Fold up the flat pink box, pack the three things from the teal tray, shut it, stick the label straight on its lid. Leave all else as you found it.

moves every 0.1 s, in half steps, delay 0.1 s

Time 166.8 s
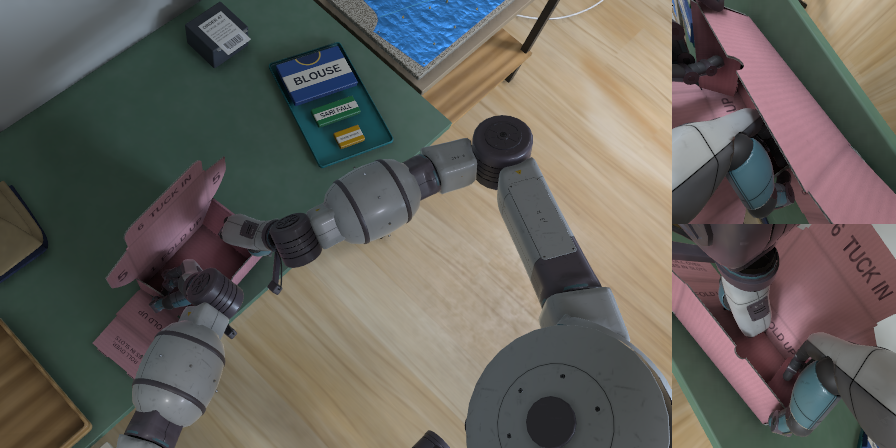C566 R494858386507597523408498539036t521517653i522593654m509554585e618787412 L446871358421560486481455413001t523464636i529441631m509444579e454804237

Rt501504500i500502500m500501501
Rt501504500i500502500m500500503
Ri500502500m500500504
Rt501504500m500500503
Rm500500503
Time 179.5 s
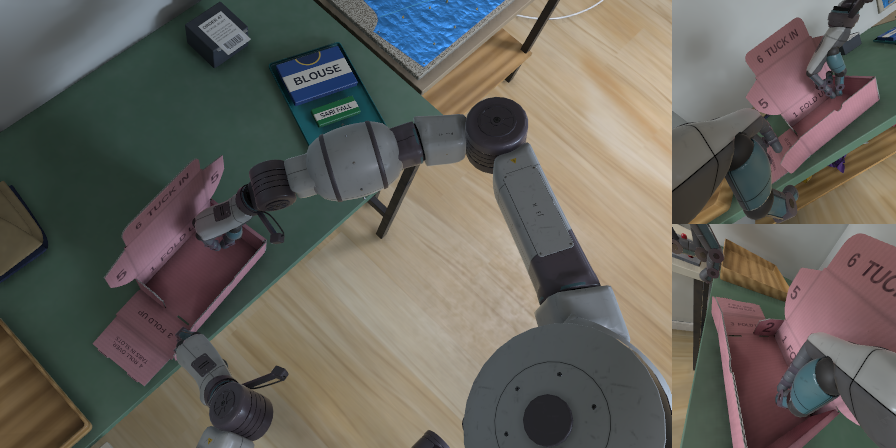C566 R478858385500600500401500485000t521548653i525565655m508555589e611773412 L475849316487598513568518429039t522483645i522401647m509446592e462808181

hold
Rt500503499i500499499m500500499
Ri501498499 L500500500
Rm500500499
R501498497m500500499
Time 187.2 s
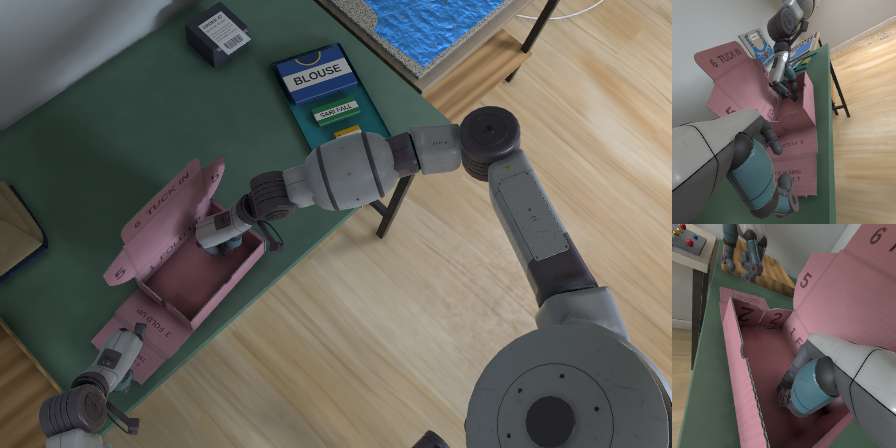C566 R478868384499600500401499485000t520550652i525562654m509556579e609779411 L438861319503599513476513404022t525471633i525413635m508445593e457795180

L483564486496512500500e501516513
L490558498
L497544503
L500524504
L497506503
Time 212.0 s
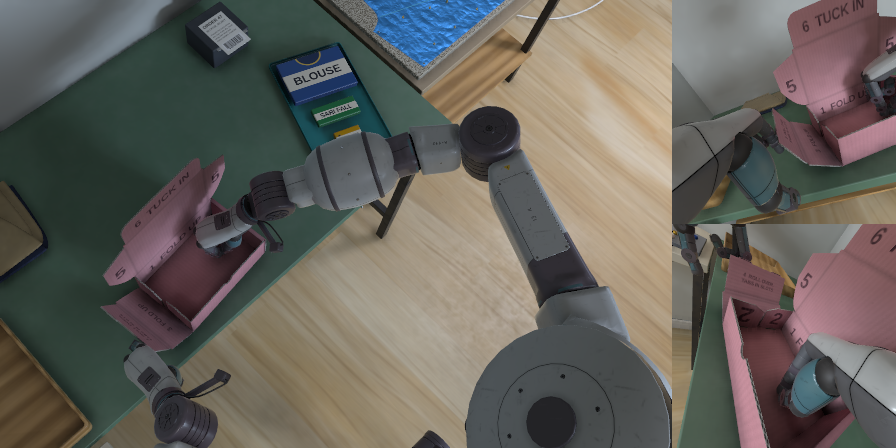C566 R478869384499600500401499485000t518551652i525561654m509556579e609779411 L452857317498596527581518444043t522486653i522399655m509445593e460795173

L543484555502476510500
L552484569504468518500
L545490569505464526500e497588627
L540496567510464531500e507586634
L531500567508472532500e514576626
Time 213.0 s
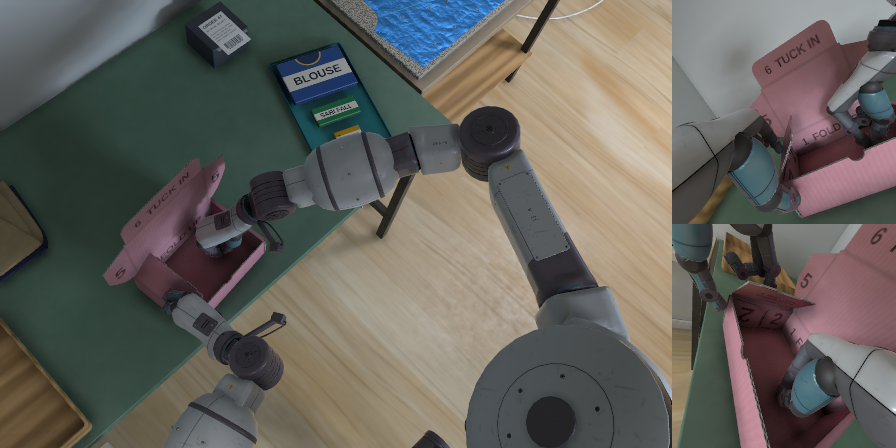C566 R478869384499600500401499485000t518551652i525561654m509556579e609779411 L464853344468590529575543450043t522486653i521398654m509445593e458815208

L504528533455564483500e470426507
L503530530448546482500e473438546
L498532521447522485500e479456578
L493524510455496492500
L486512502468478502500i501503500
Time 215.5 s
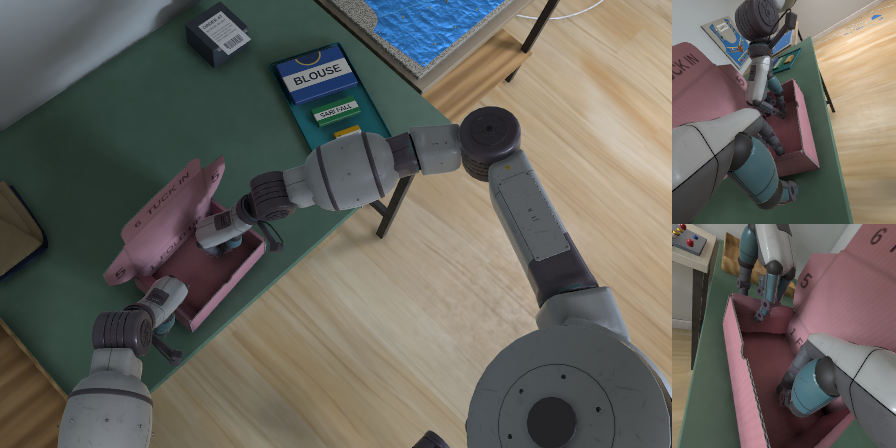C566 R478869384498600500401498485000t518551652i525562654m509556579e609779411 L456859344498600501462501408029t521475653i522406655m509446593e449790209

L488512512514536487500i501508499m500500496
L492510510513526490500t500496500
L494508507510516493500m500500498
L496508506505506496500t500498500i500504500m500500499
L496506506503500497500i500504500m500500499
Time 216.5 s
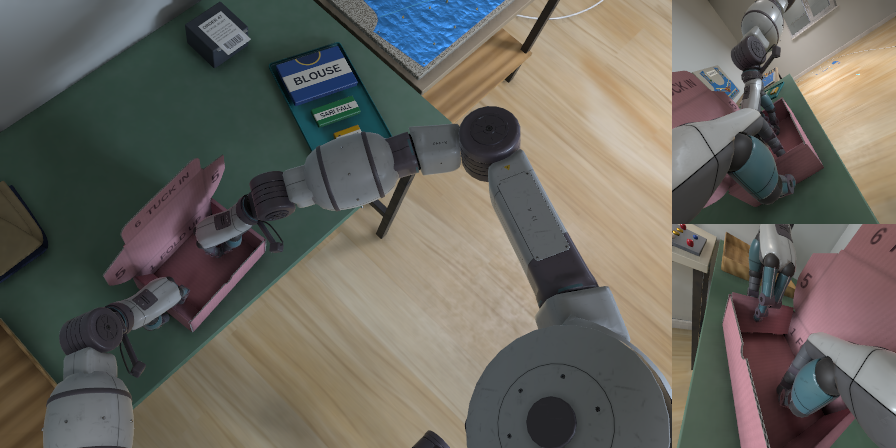C566 R478869384499600500401499485000t518551652i525561654m509556579e609779411 L456860347510598514440517422014t522464652i523414655m509446588e451799212

Lt500498500
Li500504500
Lt500499500
Li500504500
Lt500498500i501505499
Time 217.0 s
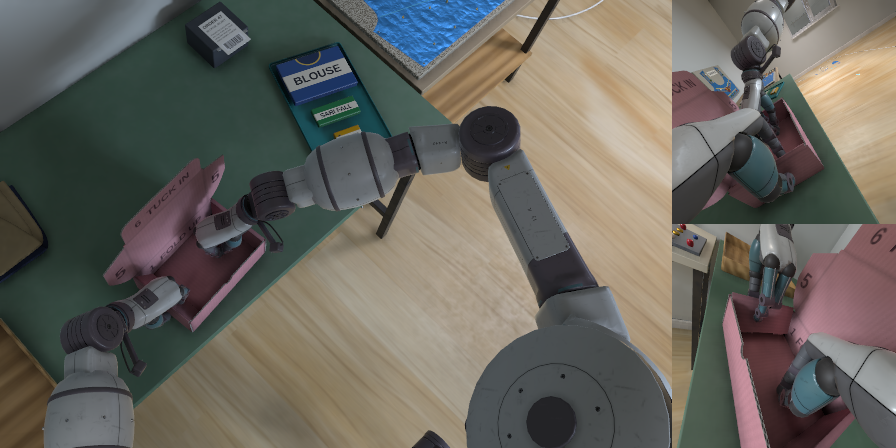C566 R478869384499600500401498485000t518551652i525562654m509556579e609779411 L456860347510598514440517422011t522462652i523416655m509446588e451799212

Lt500498500
Lt500498500i501505499
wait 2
Li500505499
Lt499499499
Li501506499
Lt500498500i501507499
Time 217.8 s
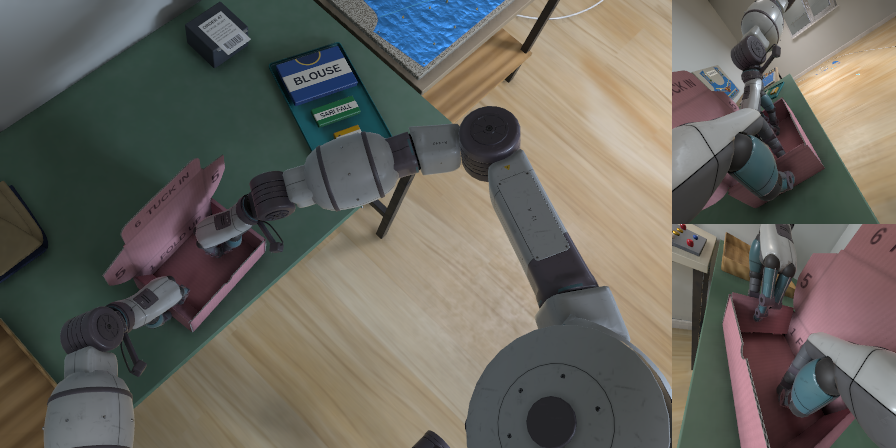C566 R478869384499600499401498485000t518551652i525562654m509556579e609779411 L456860347510598514440517422007t522459652i523417654m509446588e451799213

Lt500497500i501507499m500500499
Li501508498
Lt500495499i501510498m500500499
Lt500495499i501511498m500500499
L497506503t501494498m500500499
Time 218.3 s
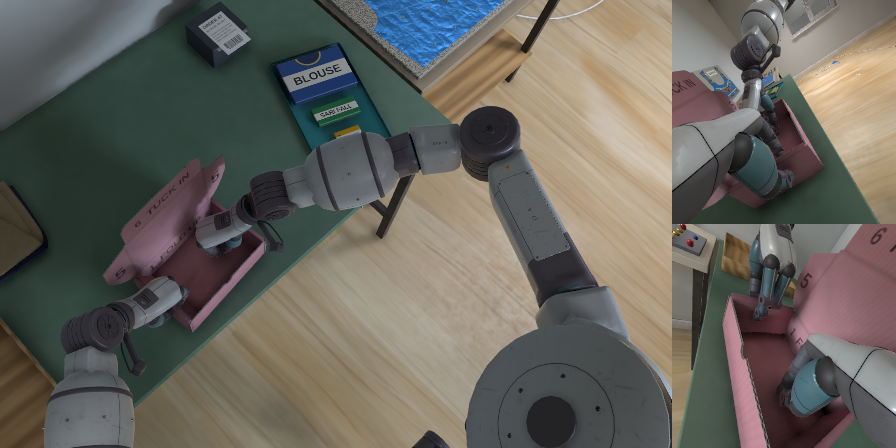C566 R478869384499600499401498485000t518551652i525561654m509556579e609779411 L456860347510598514440517422003t522456652i523419654m509446587e451799213

Lt501493498i502512497m500500499
Lt501491498i502513497m500500499
Lt501490497i502513496m500500499
Lt501489497i502514496m500500499
Lt501488496i502516495m500500499
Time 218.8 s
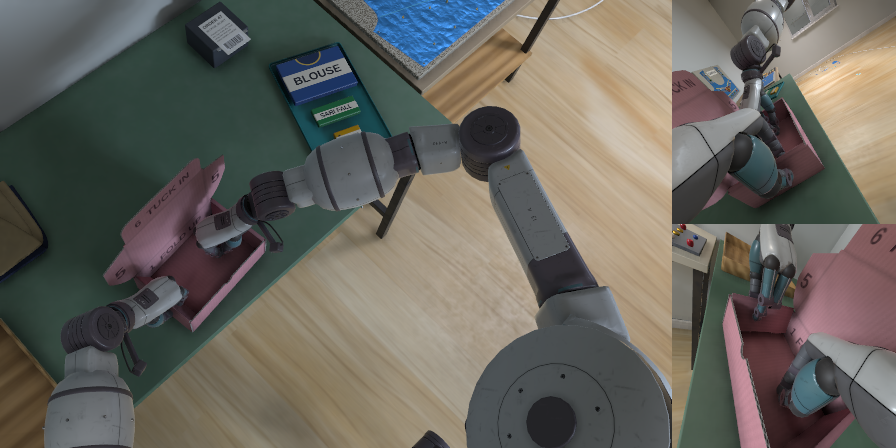C566 R478869384499600500401499485000t518551652i525561654m509556579e609779411 L456860348510598514440517422001t522455652i523422655m509446585e451799213

Lt501487496m500499499
Li503517495m500499498
Lt502486495i503518494
Lt502485495i503519494
Lt502484495i503520494m500500499
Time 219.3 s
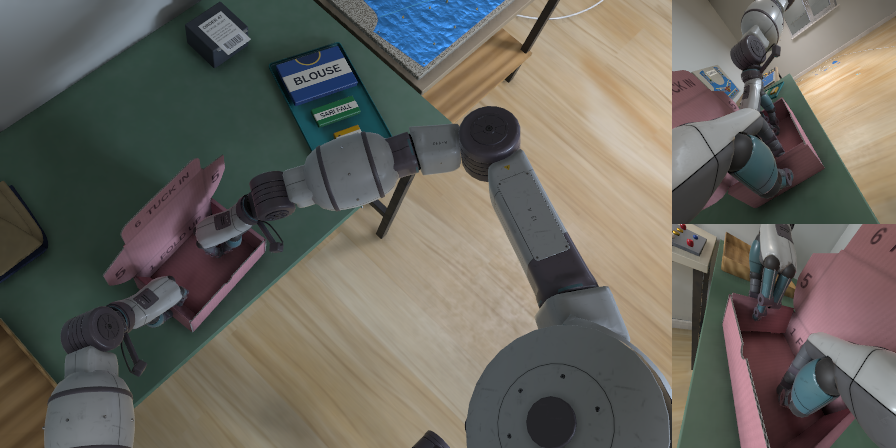C566 R478869384499600500401499485000t518551652i525561654m509556579e609779411 L456860347510599514440517422001t522455652i523422654m509445583e451799213

Lt502483494i504520493
Lt502482494i504521493m500500499
Lt502480493i504523492m500500499
R505526502t506523491i504478490m500500501
R504502500497504497500t505505498i500499499m500499506 Lt502479492i503524491m500500499
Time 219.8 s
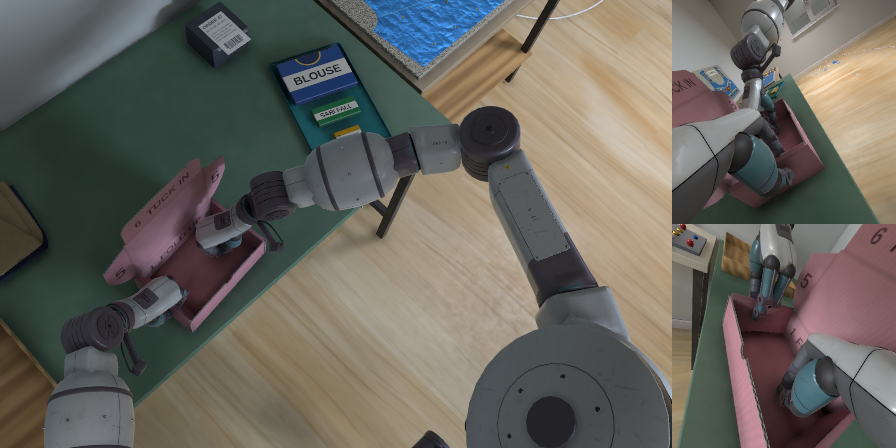C566 R478869384499600500401499485000t518551652i525561654m509556579e609779411 L456860348510599514440517422000t522454652i524423655m509445582e451799213

R502488495487518500500t504487501i498516501m500500507 Lt502478492i504525491m500500499
R495482489474534505500t504481501i497520501m500498510 Lt502478491i504526490m500500498
R491486484465544510500i498518501m500499509 L500506500
R490494483459550510500i499510500e531536501 Lt503476490i505528489
R489500481457552511500
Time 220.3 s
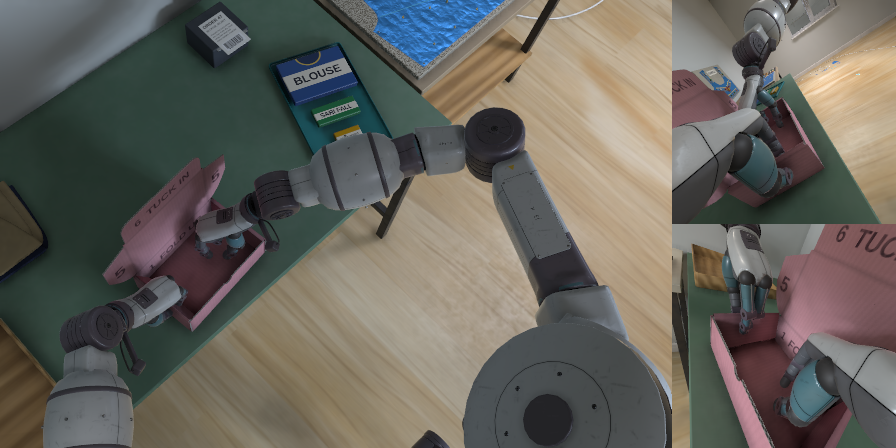C566 R477865382494598482400495508012t521535653i523580655m509554590e614782412 L456860348510599514440517422000t522454652i523423654m509445580e451799212

R488502479459552510500
R485504472459552510500
R480506461459550510500
R467510447468538508500
R455514435485522505500e466564469
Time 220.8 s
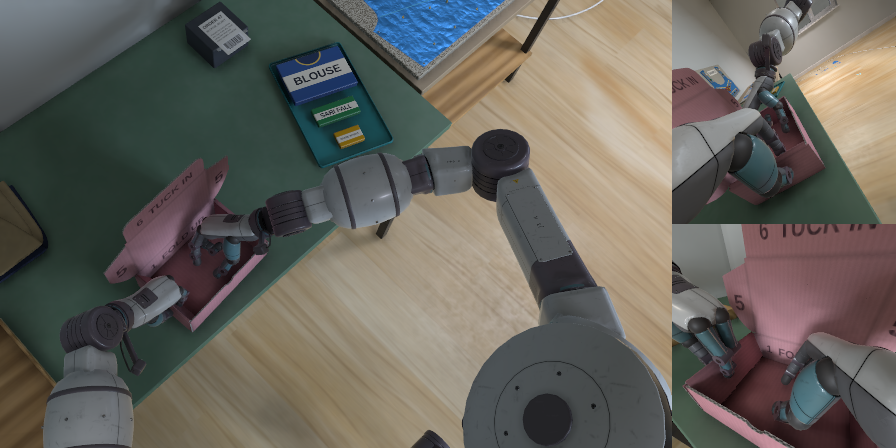C566 R472865373469583454416500555017t522532653i523584655m509554593e621800409 L456861348510598514441517421000t524453651i527423655m509445580e451799212

R448518429495508503500e449546471
R449518433e445538471
R460516448e455528474
R472508464e469518481
R480502472e477512489
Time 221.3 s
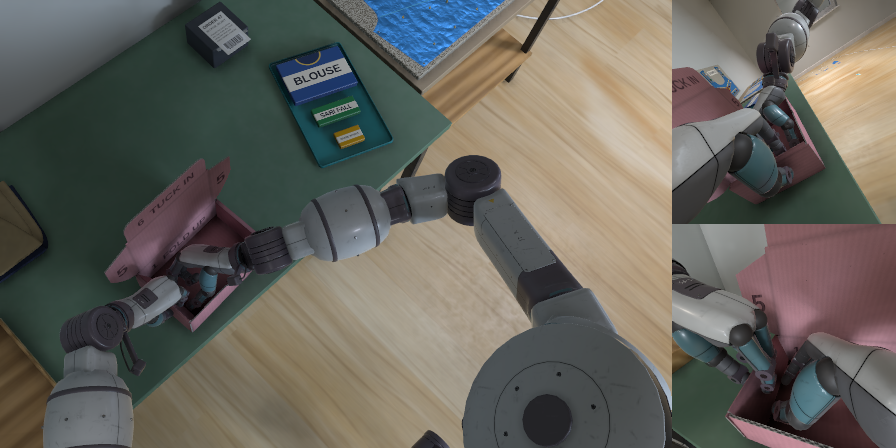C566 R459868357463579451422503562017t521531653i523584655m509554593e610812401 L455861348510598514441517421000t524452651i527424655m509445580e451799212

R480500472t501500501e477512489
R481500473e482510489 L504512505501500497500
R486500480t503499501e488508492 L505524506503500497500t502475491i501521491m500499499
Rt504499501i500498499e493508494 L508534507t501474490i501521490
Rt505499501 L506544508503502497500
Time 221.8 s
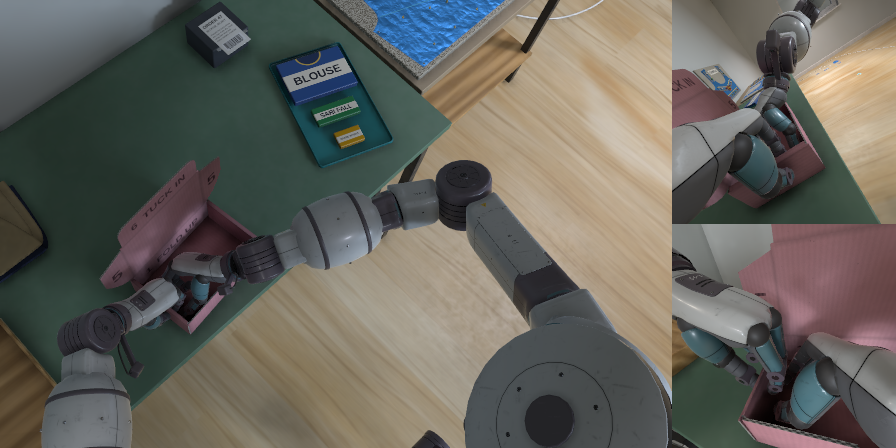C566 R456868353464580452422503563018t518532653i522587655m509554593e606813400 L455861347510598514441518421000t524455652i526430653m509444579e451799212

L503542507
Rt506499500
Ri500497499
R494502496498500501500t507499500
Rt507499500 L505536506
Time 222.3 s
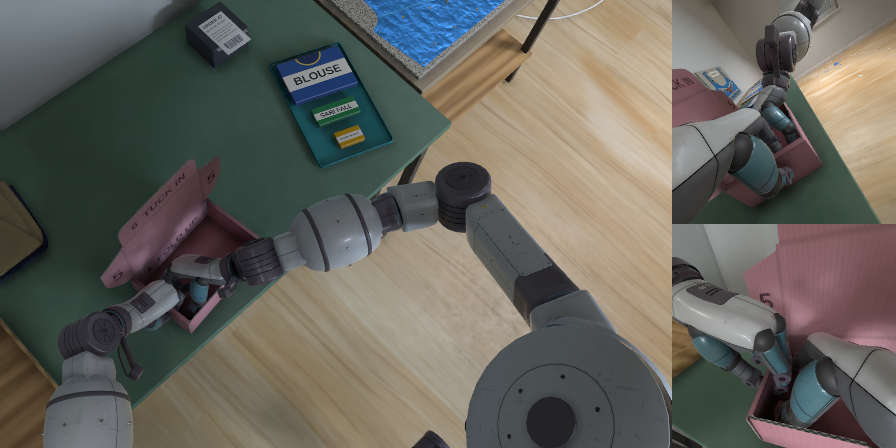C566 R456868352463579451422502563017t519532653i522585655m509554593e605814399 L455863347511598516441519422000t523453651i525431652m509444579e452801212

R496502495i500497500 L505542506t501481494i503515495e504512505
Rt504503500i500498500 L505554506503500497500t501485495i502511496e506518504
Rt503507499i500496499m500500497 L505556506t500488496i501508497e509524505
Rt503507499i501494499m500499496 Lt500488496i501506498
Rt503503499i501496499m500500496 Lt500489497i501504499
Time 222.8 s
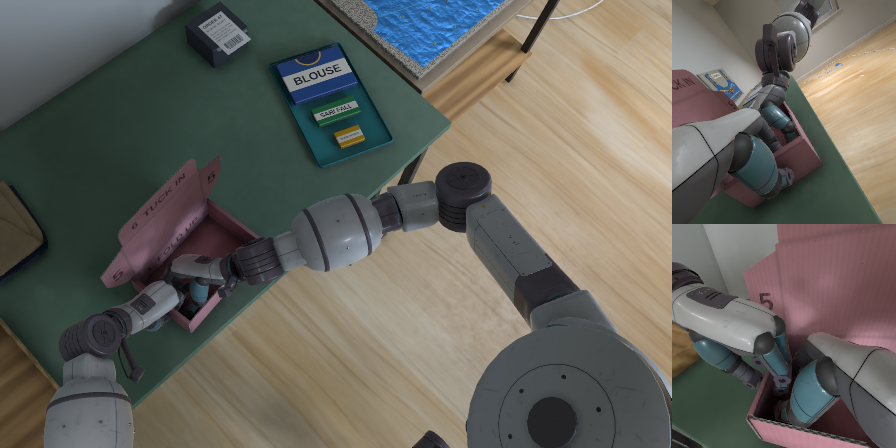C566 R456868352463579451422503563014t519534653i523584654m509554592e605814399 L455863347511598518441521422000t523455652i525431652m509442577e452801211

Rt502500500i500498500m500500496 Lt499490498i500503500
Rt502498500m500500496 Lt500490498i500502500
Rt502497501i500501501m500501498
Ri500501500m500501500 Lt500489497i500501499
Rt502496501m500500502
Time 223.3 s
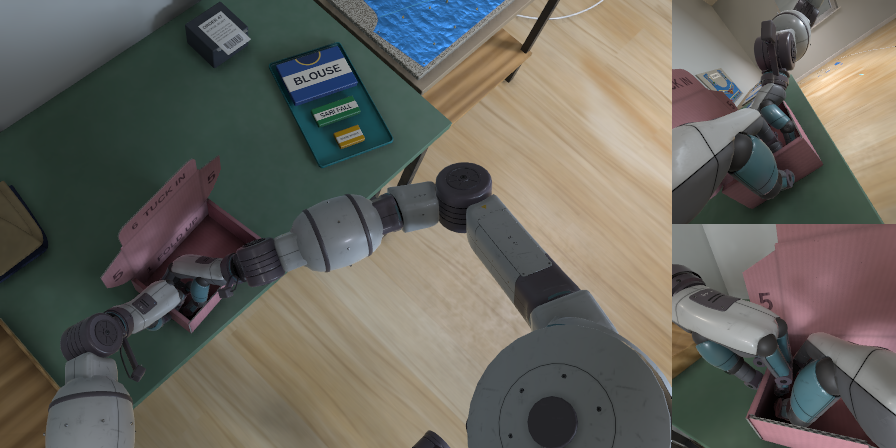C566 R456868352463579451422502563011t520537652i523582654m509554586e605814399 L455864348511598518441521422000t523458653i525432652m509443576e452801212

Ri500501500m500500503
Rm500500503 Lt500490497
Li500501500
Rm500500502
Lt500490498
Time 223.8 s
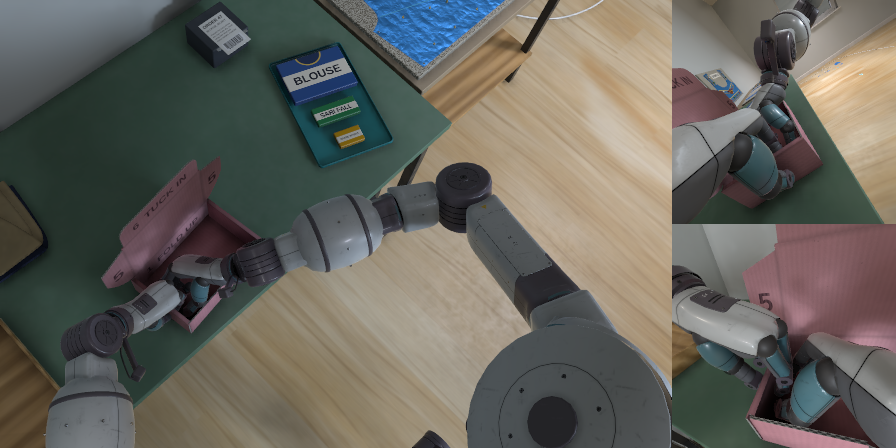C566 R456868352463579451422502563012t519536653i523583654m509554589e605814399 L455864348511598518441521422001t523458652i525432652m509443576e452801212

hold
Rm500500501 Lt500491498m500501502
R505496515 L502542499t500495499i500501500
R525488544498496501500 L500534500t500500499i500499500m500500501
R540472567500496500500t501497500i500501500m500500502e552456536 L500528500t500501500
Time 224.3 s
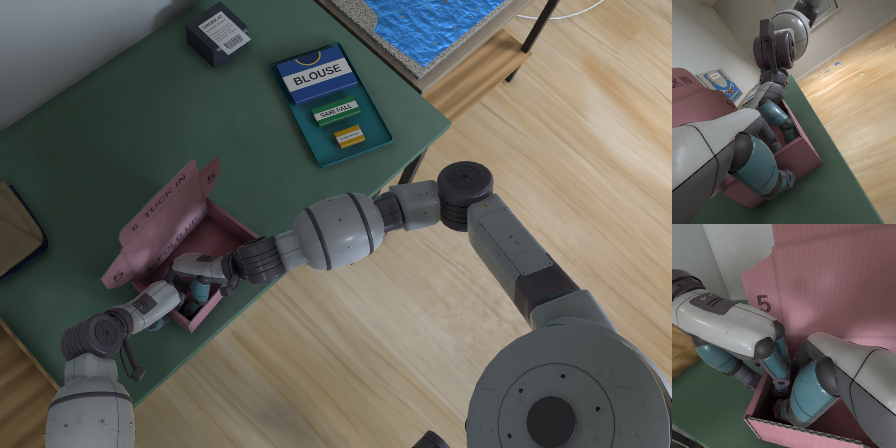C566 R457867353463579451422502562014t521534653i523583654m509554591e606814399 L455864347511598518441521422001t522459653i525431652m509443576e452801212

R546454571t500498500e556442540 L500520500498498496500i500499500
R544434568500498500500e555434538 L499512498t500501500i500498500
R543418564500496500500 L498506496498498496500t500501500i499497501m500500503
R544420566508484498500 L497500497t500504500i499496501
R547438569518470496500 L497492497499498498500t500503500m500501503
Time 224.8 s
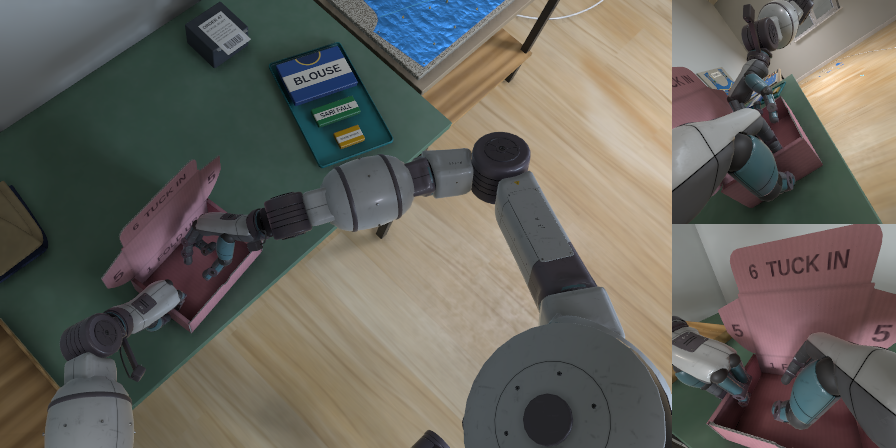C566 R470850372464579451420501560017t522532653i523584654m509554592e621799409 L455864347512598517442521421006t522462653i524428653m509442577e452801211

R543458568527460496500e529410524 L497472499i500498500
R539476561529454496500e516420517 L501444502498498501500t500501500i500497500m500500503
R537484556529452496500e513446509 L497428495495496503500t500501500i499495501m500502507
R537488556531452496500e509470505 L489422481491490504500i499494501m500501505
R539490557531450496500e508486503 L481426465491484504500t499501500i499495501m500502508
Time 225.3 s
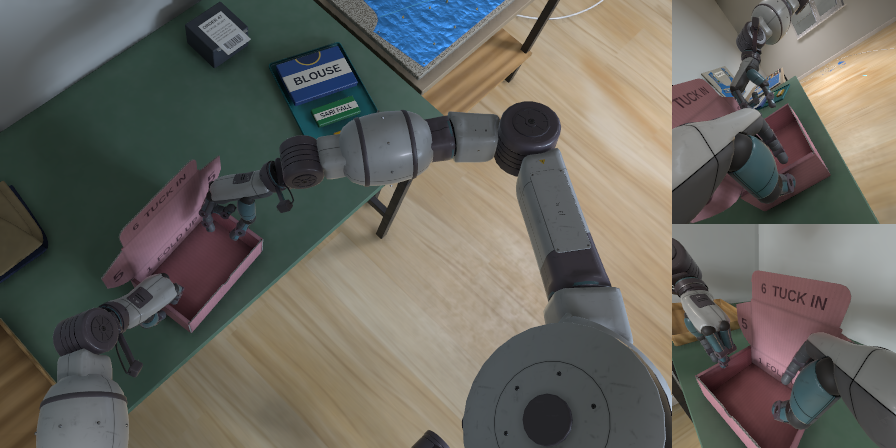C566 R482842389484592463403492524017t521532653i523584654m509554592e629779415 L454851346510598515444518419011t522465653i524422654m509445584e450795209

R539488557531450496500e507492501 L473434451489476505500m500500505
R543490559533450496500e507494501 L468444440488470503500m500500503
R546490567533448496500e512492501 L466448436488468503500m499500503
R554494579531452496500e514492502 L464450437487468506500i500499500
R560496591527462496500e525494502 L463446440487468506500
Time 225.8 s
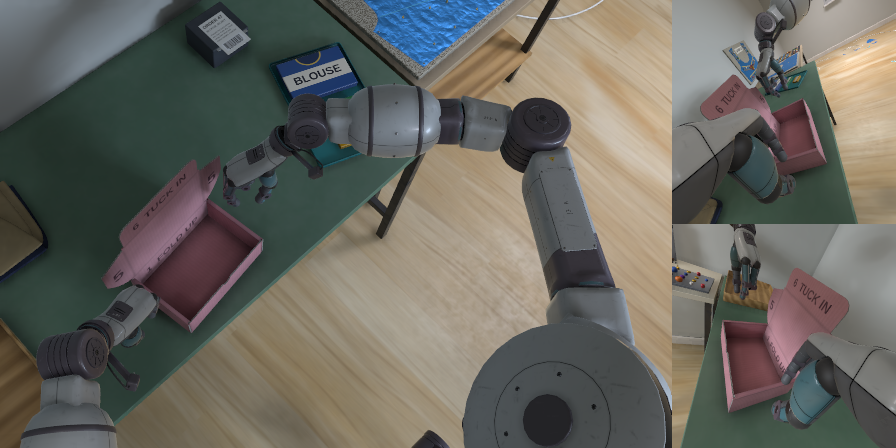C566 R494839407498599489403495475017t521532653i523584654m509554592e632776415 L446834331503600506466507406013t521465653i523419654m508445591e450782195

R563504599519474498500e531498501 L472454449489472505500m500500502
R562510601511486499500e535502499 L487476473
R561510604506496499500e535504499 L497496493
R561514604504500500500e529508500 L498504501499500498500
R561516604504500500500e526508499
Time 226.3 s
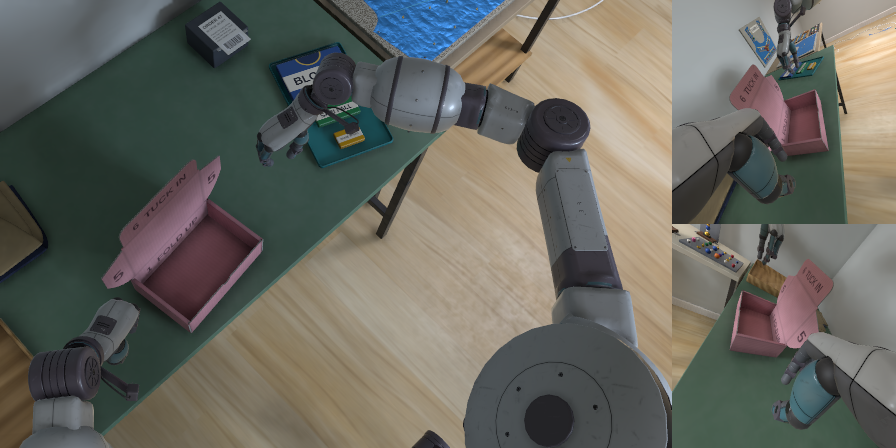C566 R512840435498600502409499459017t521532653i523584654m509554592e640776415 L441827322500600501481501402013t521465653i523418655m508446593e451775185

R560510602504500500500e522502499
R562512601504500500500e514506498
R560510602505498502500e508508498
R560510602e501508497
R560516602504500500500e493506499
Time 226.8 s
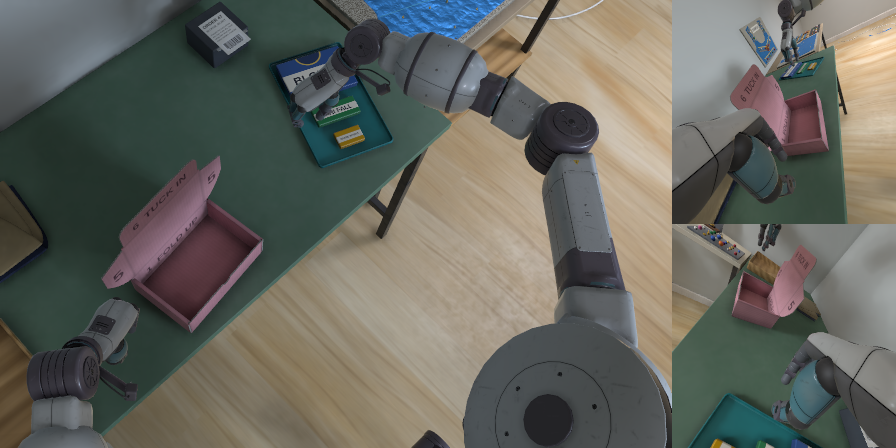C566 R528843463496600506409499458017t521532653i523584654m509554592e646778415 L441826322500600501481501402013t521465653i523418655m508446593e451775185

R559510603506500499500e483500501
R560512600506500499500e474504501
R550508585e471506498
R527504545e482502499
R505504511502500499500e496500500
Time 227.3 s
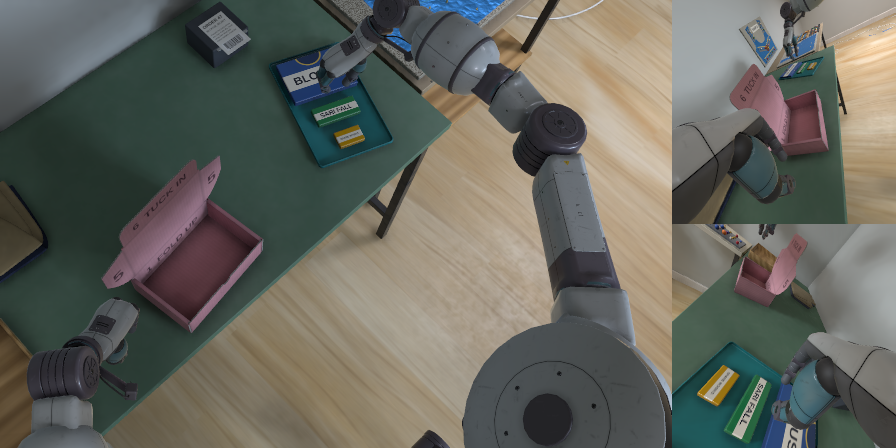C566 R543845488495600509409499458017t521532653i523584654m509554592e640780415 L441826322500600501481501402013t521465653i523418655m508446593e451775185

hold
L500500500
hold
hold
L502500499
R498502501 L504498498
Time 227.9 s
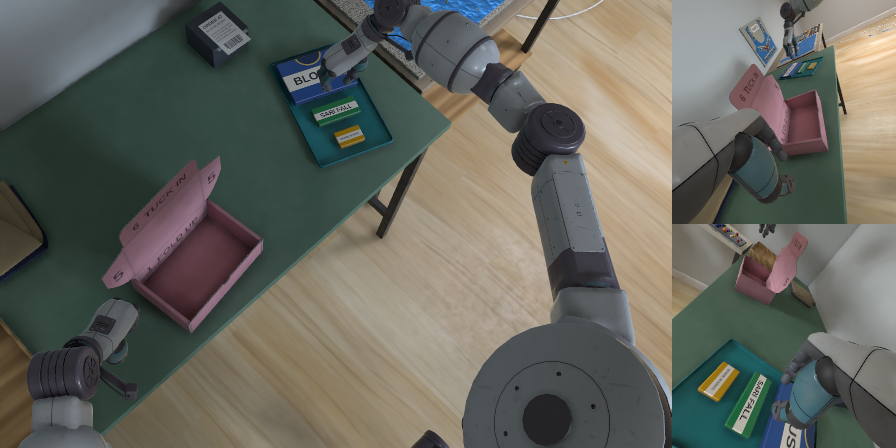C566 R543846489496599509409500458017t521532653i523584654m509554592e640780415 L441827322500600501481501402013t521465653i523418655m508446593e451775185

hold
hold
hold
Rt500498501i499503501m500501501
Rt499483503i499520500m499504512
Rt497458498i499549491m497529538
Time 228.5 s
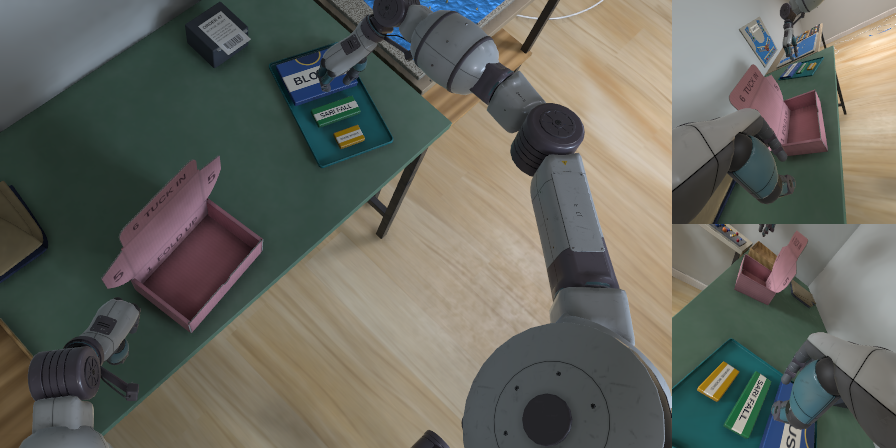C566 R543846489496599509409500458020t521530654i522587655m509554593e639780415 L441826322500600501481501402013t521465653i523418655m508446593e451775185

Rt500437483i506563480m496575544
Rt499446478i505547480m496590525
Rt501467479i507523487m500575498
Rt501487488i504511492m501534490
Rt501495494m502514494
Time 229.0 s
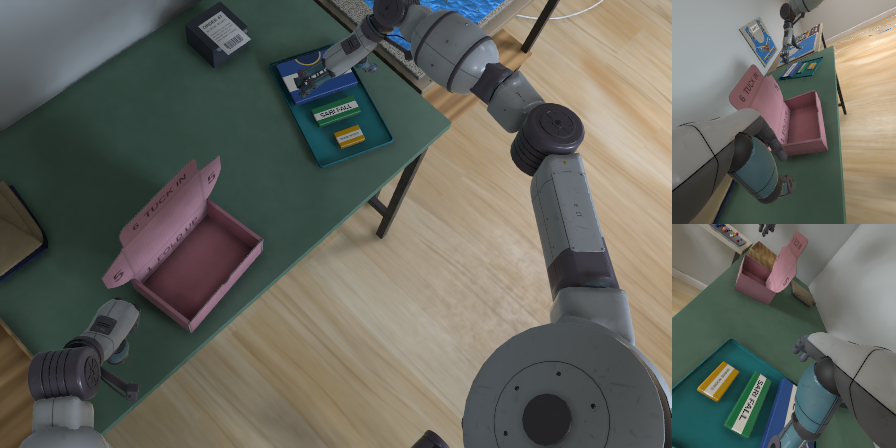C566 R543846489496599509409500458119t520459633i528654634m505653635e639780415 L441826322500600501481501402013t521465653i523418655m508446593e451775185

hold
R503510497t501506506i500497504m500499503
R507528490t501509509i500493507m500494506
R509542485t501512510i500490509m500490509
R509548482t500511508i500489509m500489509
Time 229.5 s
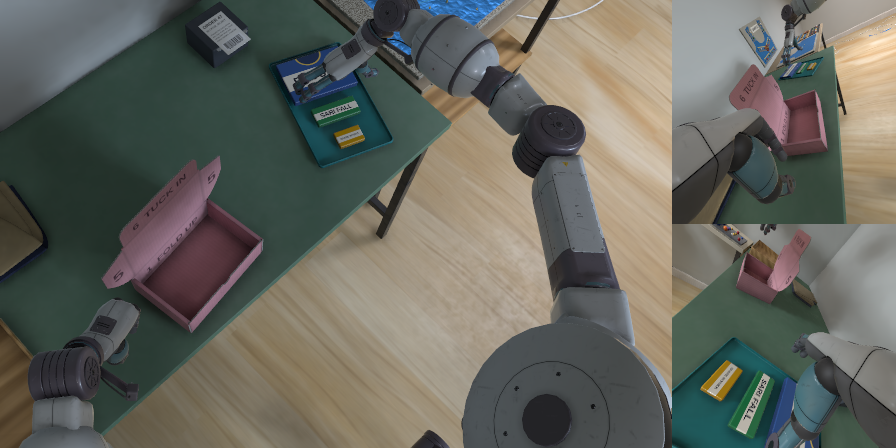C566 R544850487496599509409500458119t521463638i530654636m506655636e641781415 L441826322500600501481501402013t521465653i523418655m508446593e451775185

R508546483500498500500t500509506i500489509m500489509
R507544486i500492506m500489508
R505536491t500503502i500495504m500495504e505510497
R504532494t500502501i500496502m500496503
R501526497t500502501
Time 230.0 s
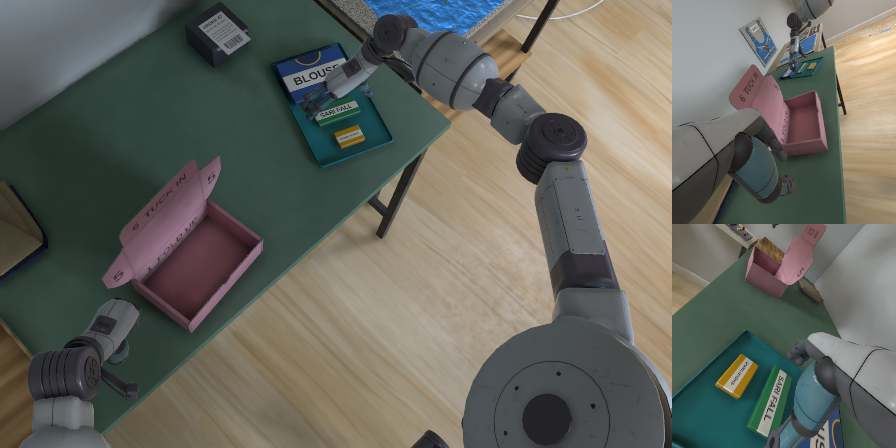C566 R546861484496599509410500457119t522475646i530641647m506641648e644786414 L441826322500600501481501402013t521465653i523418655m508446593e451775185

R502526499t500499500i500496502m500498501
R500526500t500504500i500492503m500495501
R500526500t500498499i500501500m499500500
R500520500t500501500i500503499m500501500
R500510500
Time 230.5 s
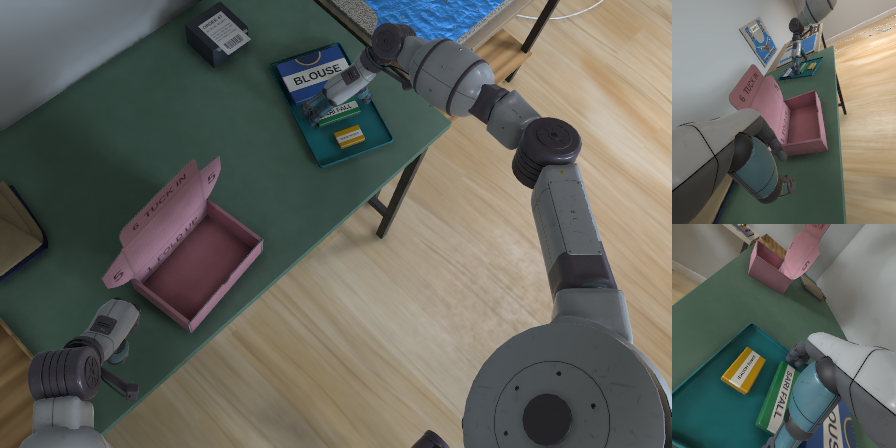C566 R546868484496599509410500457119t522477646i530636649m505638650e643789413 L441826322500600501481501402013t521465653i523418655m508446593e451775185

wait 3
R500500500
Rt500502502i500496502m500497502
Rt500504503i500495503m500495503
Ri500495503m500495503
Rt500505503i500495503m500495503
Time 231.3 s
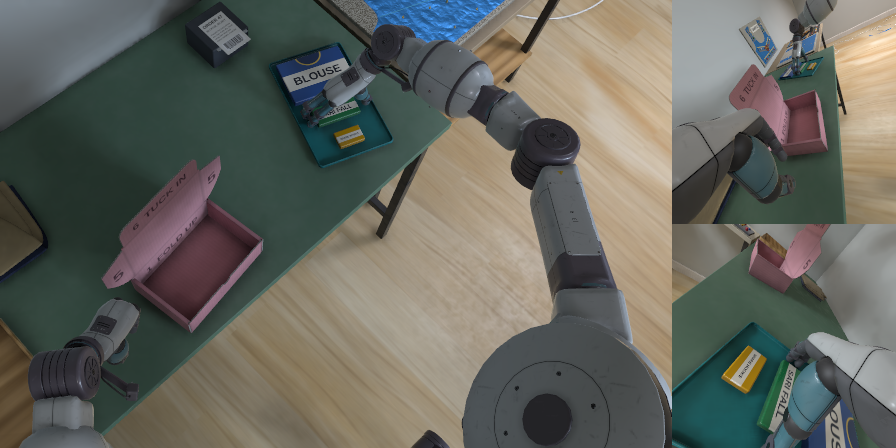C566 R546869484496599509410500457119t521479648i530636650m506636651e642790413 L441826322500600501481501402013t521465653i523418655m508446593e451775185

Rt500504502i500495503m500495502
Rt500504502i500494502m500494501
Rt500505502i500494502m500494501
Rt500504502i500495501
Rt501500500i500502499m500495500
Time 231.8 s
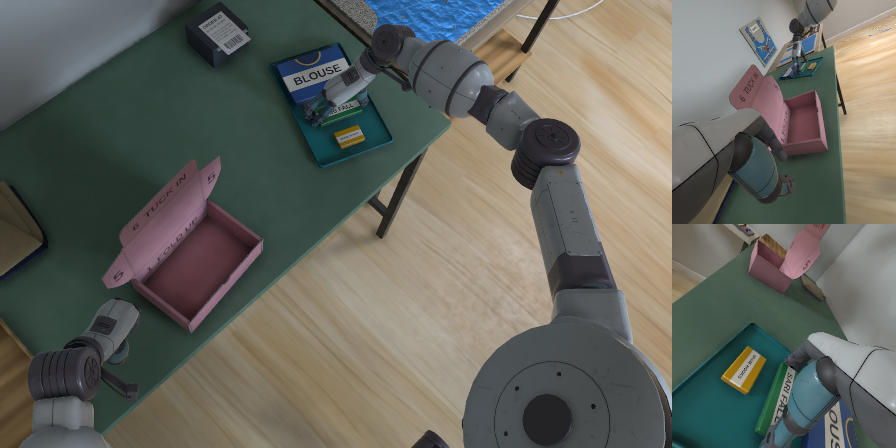C566 R546869483495599509410500457119t521484651i529626655m506629654e642790413 L441826322500600501481501402013t521465653i523418655m508446593e451775185

Rm500495500
Rt500501500m500495500
Rm500494500
Rm500494500
Rt500509503i500501500m500499500 L500500500
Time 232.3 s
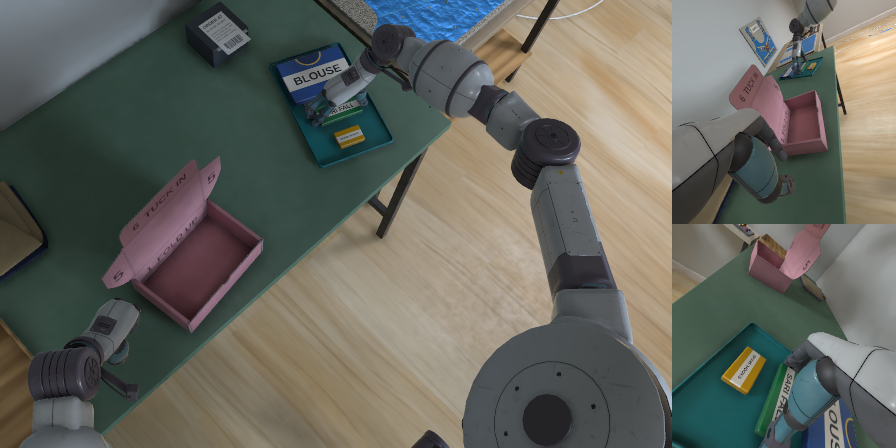C566 R546869483495599509410500457119t521483650i529624655m506622654e642790413 L441826322500600501481501402013t521465653i523418655m508446593e451775185

Rt500521506i500493502m500496501
Rt501532507i500485503m500491501
Rt501535506i500480504m500487501
Rm500486500
Ri500480503m500485500
hold
Rt501533505
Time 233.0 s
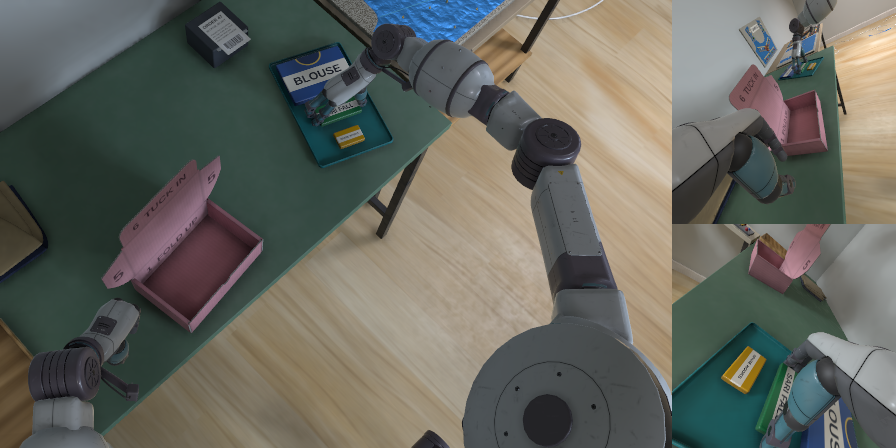C566 R546868484496599510410500457113t521489653i529623656m506621654e642790413 L441826322500600501481501402013t521465653i523418655m508446593e451775185

R496482495
R489434485e522466505
R478396471500498500500e528448509
R466392454500496500500e523452507
R452420434500490500500e509468505 L501502497
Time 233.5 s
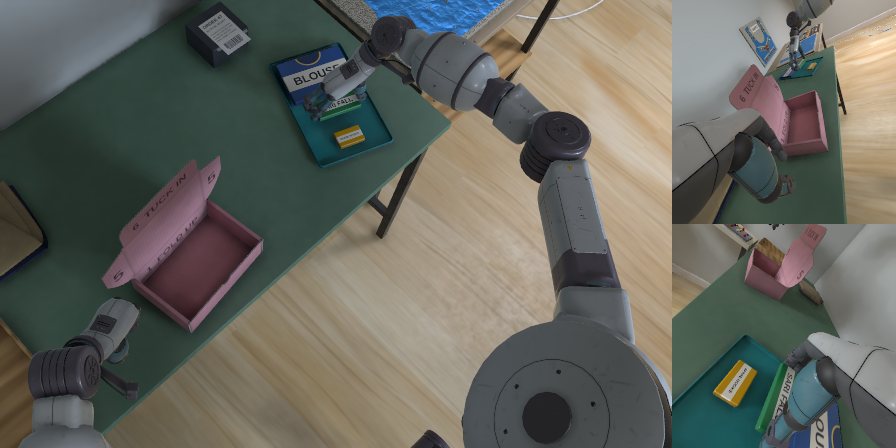C566 R544856481496599510410500457112t521489653i529622656m506621654e647783414 L441826322500600501481501402013t521465653i523418655m508446593e451775185

R435454422498486501500e493480503
R426482411498482501500
R424496407498480501500
R424490407498480501500e462504500
R424494403498480501500e456498500
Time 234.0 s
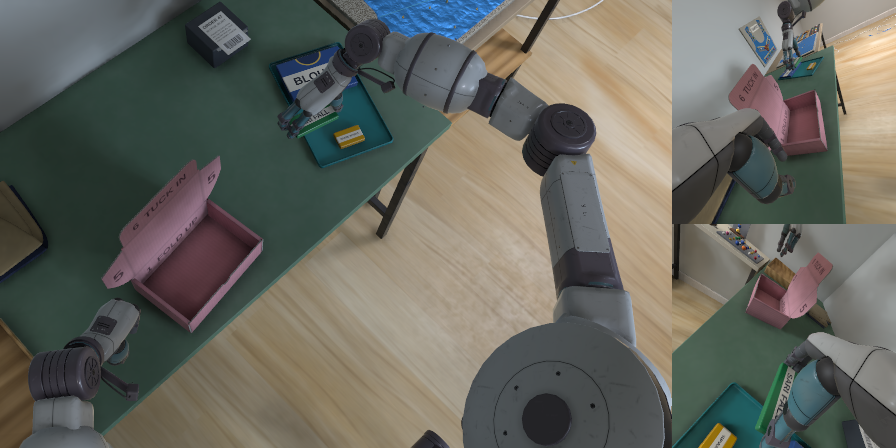C566 R526844459494599509417500445112t522489653i529622656m506621654e644779415 L441827322500600501481501402013t521465653i523418655m508446593e451775185

R425494405500482500500e452500500
R425496405500482500500e449504499
R423494405498480501500e444502497
R423494405498480501500t500532505e438502495
R426494406500482500500e435504493
